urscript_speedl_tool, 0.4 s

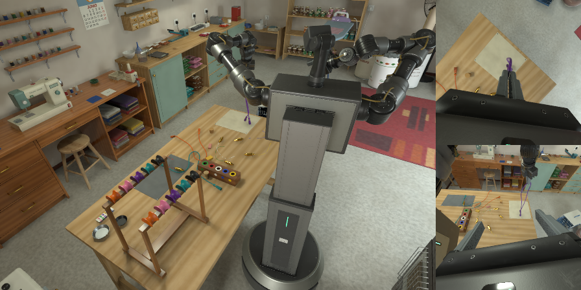R 437 545 1299, -71 50 50, 42 -27 87, 110. L 151 721 1677, -1 93 35, 100 3 -4, 4. Base. Camera 1112, -3 61 79, 100 5 0

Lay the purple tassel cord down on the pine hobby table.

speedl(in_tool([0.000, 0.000, 0.000, 0.00, 0.00, 0.00]), a=5) # right
rq_move(0) # right
speedl(in_tool([-0.030, -0.109, 0.083, 0.02, -0.01, 0.36]), a=5) # left
rq_move(255) # left
set_base([0.000, 0.000, 0.000])
